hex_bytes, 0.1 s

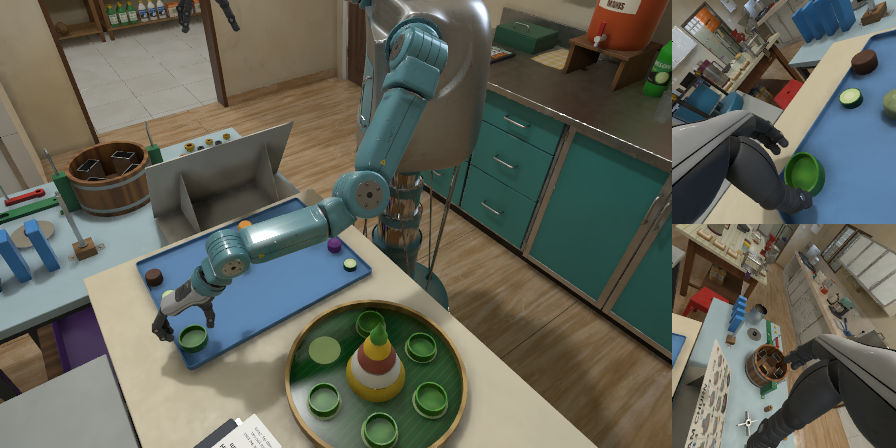R -296 335 1103, 0 100 0, -100 0 -3, 96, tips 15 -12 123, 21 106 124, 4 106 125. L -303 761 563, -1 100 -1, 96 1 28, 65, tips 15 -7 125, 21 -87 125, 4 -86 126. Base. Camera 813, 0 65 76, 100 0 0

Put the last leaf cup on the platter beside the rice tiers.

8008008008008008000008008008008008008008008008008037FE8548008008005758007E580080081A800800800800800800800
